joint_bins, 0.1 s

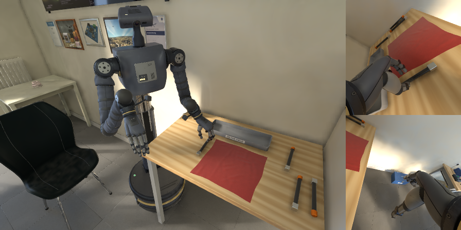R joints 24 12 -12 125 10 -109 18, 500 -185 230, 0 0 -100, 100 0 0, 96, tips 15 -12 123, 21 106 124, 4 106 125, -13 107 122, -28 104 102. L joints -1 12 -20 120 -17 -91 48, 446 205 62, 0 0 -100, -87 -49 0, 30, tips 15 -25 124, 24 -69 125, 6 -70 125, -10 -40 67, -21 -39 60. Torso joints 822. Base. Camera 1103 -306 734, -77 36 -52, 46 89 -6

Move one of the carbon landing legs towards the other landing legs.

128 128 128 128 128 128 128 255 128 128 128 128 128 128 128 128 128 128 128 128 128 128 128 126 127 128 124 126 132 131 80 128 128 128 128 128 128 128 128 128 128 128 128 128 128 128 128 128 128 128
